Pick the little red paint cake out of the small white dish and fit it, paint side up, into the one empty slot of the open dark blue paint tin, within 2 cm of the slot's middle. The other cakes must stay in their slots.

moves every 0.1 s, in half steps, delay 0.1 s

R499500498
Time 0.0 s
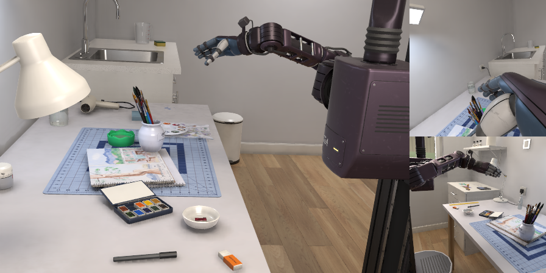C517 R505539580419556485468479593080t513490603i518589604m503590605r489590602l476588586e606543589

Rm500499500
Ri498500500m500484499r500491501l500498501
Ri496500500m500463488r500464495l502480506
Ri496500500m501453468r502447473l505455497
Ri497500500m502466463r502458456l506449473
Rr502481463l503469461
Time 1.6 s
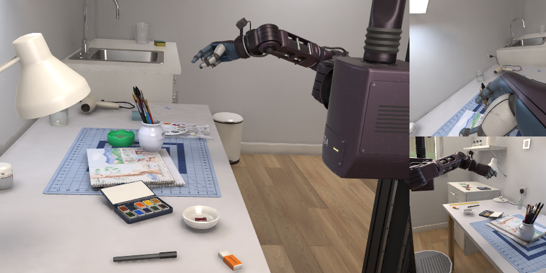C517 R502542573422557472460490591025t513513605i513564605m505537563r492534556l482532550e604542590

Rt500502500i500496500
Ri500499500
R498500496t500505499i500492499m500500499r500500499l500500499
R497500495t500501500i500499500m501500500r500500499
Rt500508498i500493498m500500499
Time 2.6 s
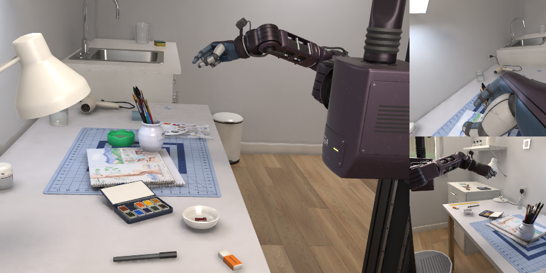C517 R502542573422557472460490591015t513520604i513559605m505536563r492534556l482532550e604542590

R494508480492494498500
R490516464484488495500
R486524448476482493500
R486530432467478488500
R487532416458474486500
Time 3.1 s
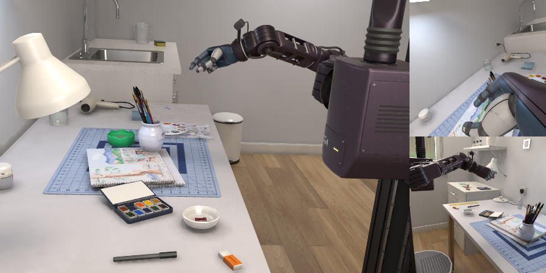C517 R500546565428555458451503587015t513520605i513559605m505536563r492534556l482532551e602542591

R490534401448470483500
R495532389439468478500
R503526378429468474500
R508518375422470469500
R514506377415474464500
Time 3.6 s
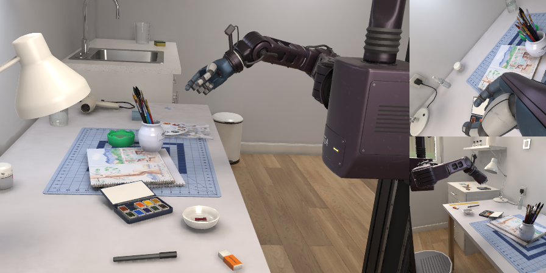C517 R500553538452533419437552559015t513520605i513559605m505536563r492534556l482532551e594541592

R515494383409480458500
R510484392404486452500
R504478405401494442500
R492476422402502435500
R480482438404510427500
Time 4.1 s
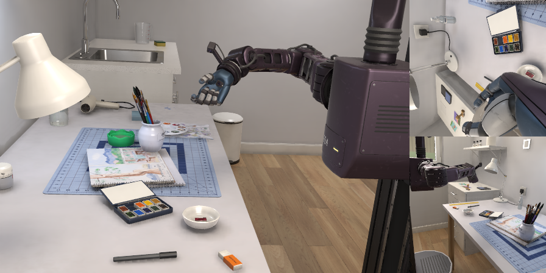C517 R503548511464476410465593489015t513520605i513559605m505536563r492534556l482532551e582541593

R467494454409518419500
R457512466414524412500
R451536476425530406500
R452560483435534403500
R458580486445536402500
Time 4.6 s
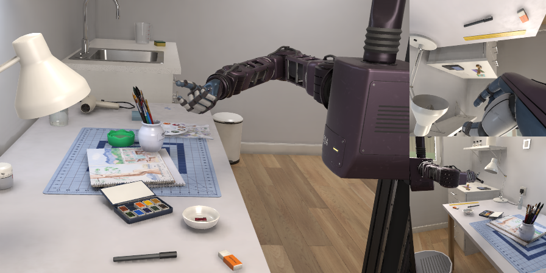C517 R492551503423463449518565426015t513520605i513559605m505536563r492534556l482532551e567542592

R470600487453536400500e456524485
R486614487465536401500
R507622487475534402500
R523618488483530409500
R538614486489526415500
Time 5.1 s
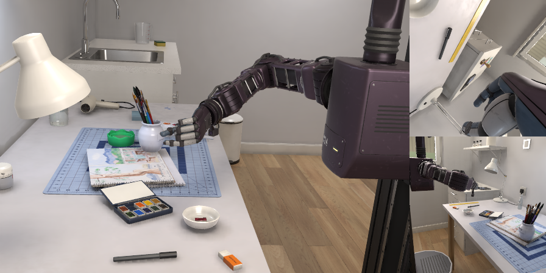C517 R488583501408535482523512403015t513520605i513559605m505536563r492534556l482532551e554548587

R547602486494522421500e471520484
R554590487498520428500e477522487
R557574488501516438500e479518486
R552558491502512449500e485516490
R544544493503508460500e487508493
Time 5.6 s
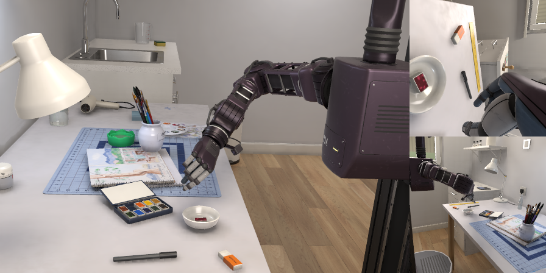C517 R501605499440580494510500400015t513520605i513559605m505536563r492534556l482532551e548553584

R533530494503504471500e491504496
R520516496502502483500
R510506497
hold
R501500497500500500500
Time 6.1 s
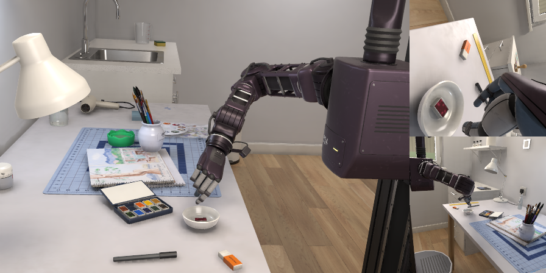C517 R507610499452587496508500400015t513520605i513559605m505536563r492534556l482532551e547554583

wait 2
R501512497
R501526497
R500544500
R501552502
R502548499
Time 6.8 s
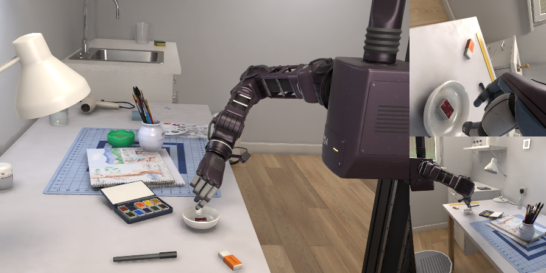C517 R506615499452587496508500400015t513520605i513559605m505536563r492534556l482532551e546556583

R502538499
R501528497
R502520499
R500510500
R500504500
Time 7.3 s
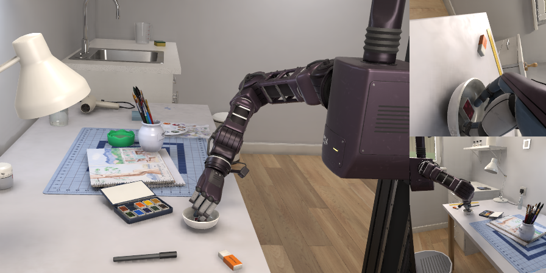C517 R507624499452587496508500400015t513520605i513559605m505536563r492534556l482532551e546561581

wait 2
R501500497
Rt500506500i500497500
hold
Rt500506500i499496500
Rt500505500i499496500
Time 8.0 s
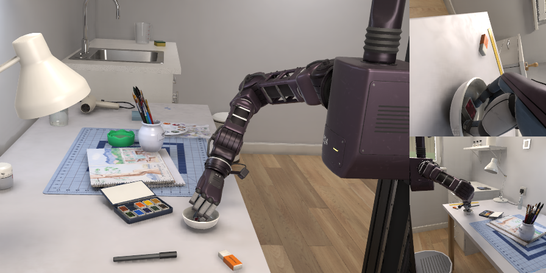C517 R507624499452587496507500400009t512525605i513557605m505536563r492534556l482532551e546561581

Rt500505500i500496500
Rt501502499i501499499
Rt501506498i501494499m500500498r500500498l500501498
Rm500500497l501500498
Rr500500497l501500498
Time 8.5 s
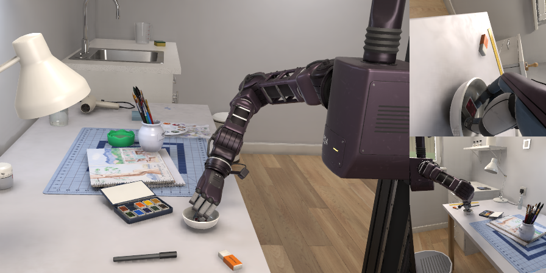C517 R507624499452587496507500400006t512527604i513555605m505536562r492534556l482533550e546561581

R499490498t500504499i500496499m500500497l500500498
R499478498t501504499r500500498l500500498
R497462499m500500498r500501498
R494450501501504502500l500501499
R482454505501514506500
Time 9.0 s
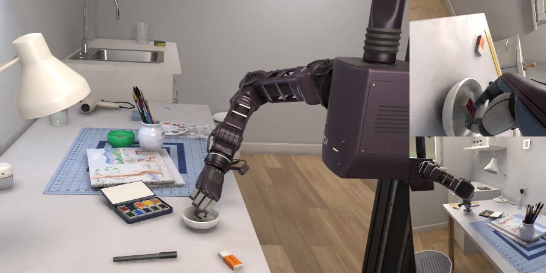C517 R506621499452587496508500400006t513527604i512555605m506537558r492534552l482533547e546559582

R468468508501524511500
R456478512501532515500
R452480512501536515500
R450484513501536515500
R450490513503536514500
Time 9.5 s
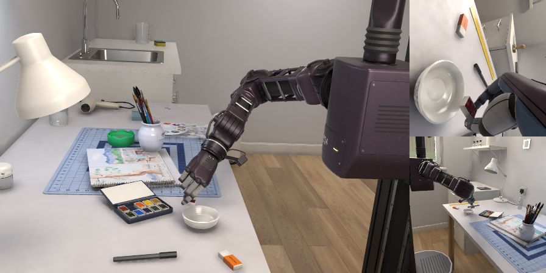C517 R498612502445583508487501401006t513527604i512555605m506537558r492534551l482534546e547559582

R450494513503536514500t499505499i501495499m500500499
R450494513503538514500t499506498i501493498r500500499l500500499
R448498514504538512500t500507498m500500498
R448502514506536511500t501508498i501492498r500501498l500500499
R446504513507536510500m500501498l500500499e467520468
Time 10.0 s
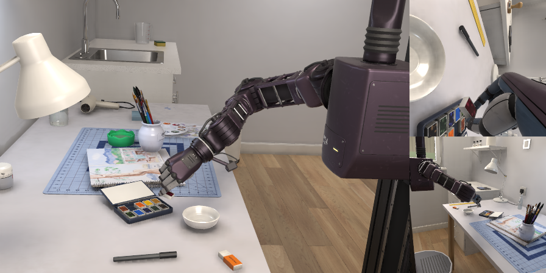C517 R484611507442576530454500411006t512527604i513554605m506537556r492534550l482534545e541566576

R448506512507536510500
R446510513507538510500r500500499
R448514514509538509500
R452514512508534507500
R457514509506530508500
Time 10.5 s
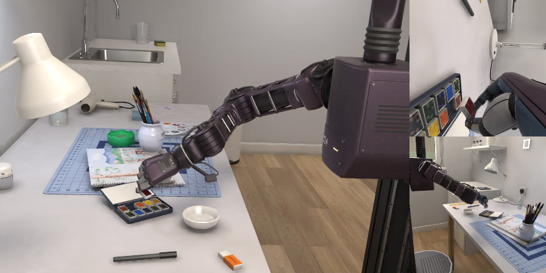C517 R472613511449570550430500428006t512527604i513554605m506538555r492535549l482534545e534571568

R467512506506522506500
R480508504504514503500
R492504502503508501500t501506498i501493498l501501499
Rt501504499i501495499l501500500
Rm500499501r500500501
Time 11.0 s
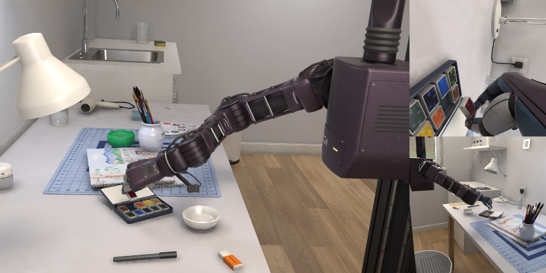C517 R465615514456566561419500441006t512527604i513554605m506538555r492535549l482534544e530575562

Rt500505499m500499502l500499501
Rr500500502l500500501
hold
hold
hold
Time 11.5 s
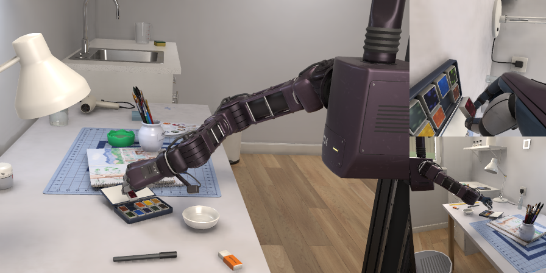C517 R465615514456566561419500442006t512527605i513555605m506537556r492535551l482534545e530575561

hold
R503510501
R503522501500498500500
R503530501
R502528499
R502524499
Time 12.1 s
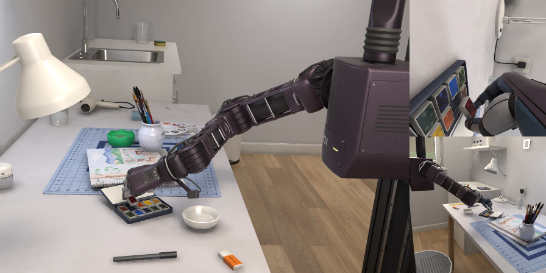C517 R465620514456566561419500441006t512527605i513555605m506537556r492535551l482534545e531577561

R502518499
R502510499
hold
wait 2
Rt500502499i500497499
Rt500499500i500499500
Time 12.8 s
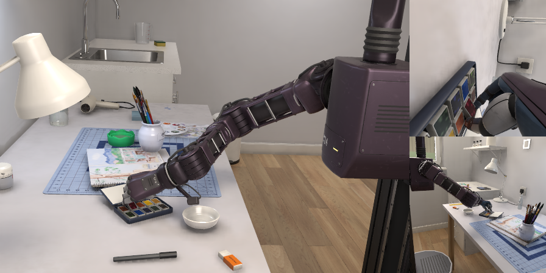C517 R465623514456566561419500441006t512527605i513555605m506537556r492535551l482534545e532579561

Rt500498500i500502500
Rt500497500i500504500
hold
Rt500497500i500501500m500500501r500500501l500500501
Ri500499500m500500503r500500502l500499502
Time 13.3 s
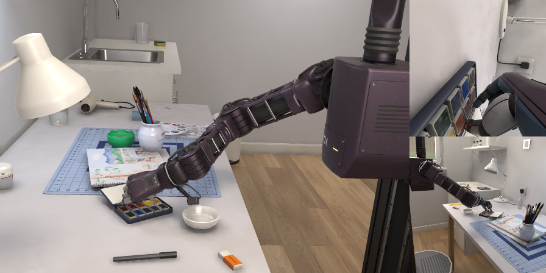C517 R465623514456566561419500441011t512523605i513558605m506537557r492535551l482534545e532578561

Rm500500504l500499503
Rm500500502r500500502l500499503
Rt501500500m500500502
Rm500500502r500500502
R501498497t501494500i500506500
R501486497t500482500i500517500r500499501l501500501e495490503
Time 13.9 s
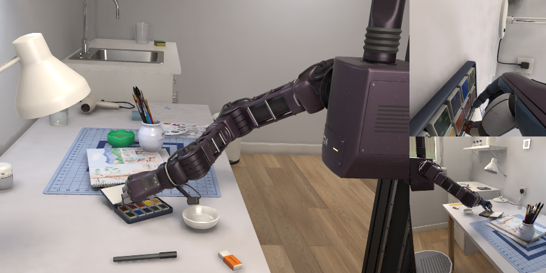C517 R465623514456566561419500441012t513522605i513557605m506536561r492535554l482533549e532578561

R502472499t500482500i500518500e492482506
R509450500500498500500r500499501
R520434499496494497500
R534424500493484495500
R551426502491476491500
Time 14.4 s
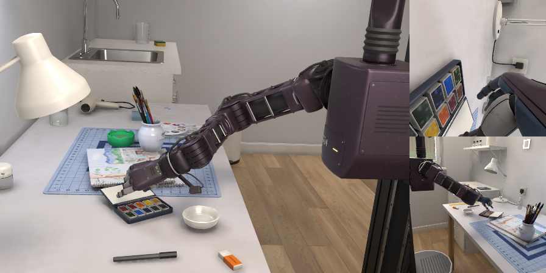C517 R466614514455567560420500440040t513503605i513576606m506536562r492534555l483533550e531574564

R558434503490472490500
R556444502490474490500
R539460502494480492500
R527472499494486494500
R514486497
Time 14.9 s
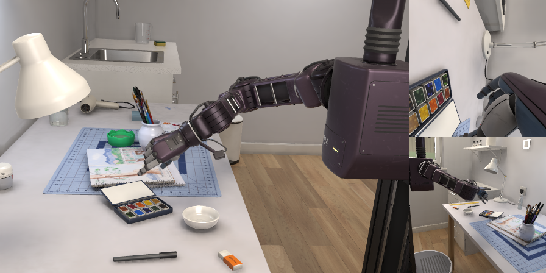C517 R478600515449574544434500425041t513502605i513576605m506536562r492534556l483533550e539563576

hold
R502500499
hold
hold
hold
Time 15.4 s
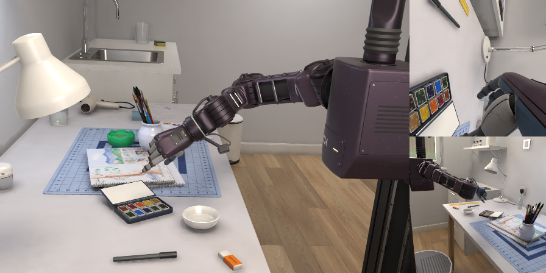C517 R480598514449575542436500423041t513502605i513576605m506536562r492534556l483533550e540562577

hold
hold
hold
hold
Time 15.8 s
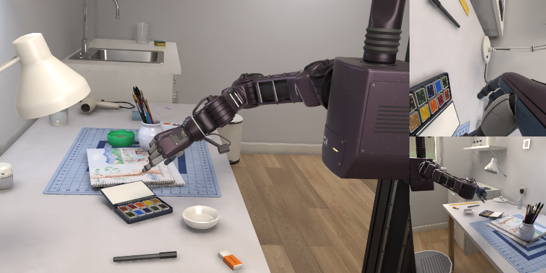C517 R480598515449576542436500423041t513502605i513576605m506536562r492534556l483533550e540562577

hold
hold
hold
hold
hold
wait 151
done
